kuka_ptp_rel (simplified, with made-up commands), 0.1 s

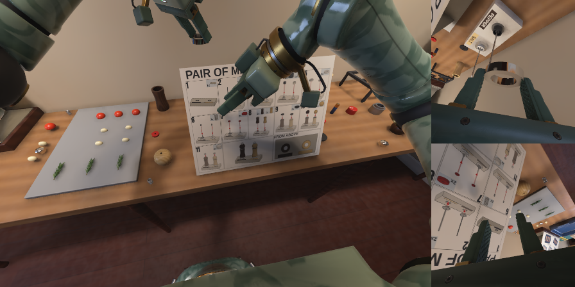R joints 90 43 -53 127 120 -101 53, 436 -83 230, 30 52 -80, -87 50 0, 37. L joints 110 6 -67 58 115 -94 27, 638 -46 307, 35 -49 -80, 81 58 0, 52. Torso joints 282. Base. Head -9 51. Camera 164 -12 431, 62 -10 -77, -16 -99 0

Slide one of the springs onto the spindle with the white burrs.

R: PTP_REL {A1 -0.33, A2 -1.85, A3 -1.98, A4 1.39, A5 -3.43, A6 0.50, A7 3.50}
L: PTP_REL {A1 -0.01, A2 0.04, A3 0.01, A4 0.05, A5 0.01, A6 0.00, A7 0.01}
L: GRIP(42.4)
